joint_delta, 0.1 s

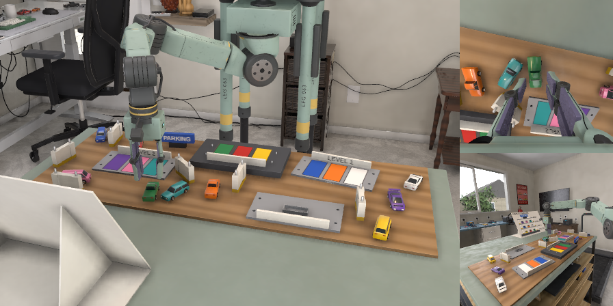R joints 59 111 -92 88 -69 89 17, 760 -134 71, 0 0 -100, 19 -98 0, 38. Torso joints 618. Base. Camera 1725 356 646, -86 -26 -45, -28 96 -1

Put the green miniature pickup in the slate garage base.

R497488491507488488489499 B500500500
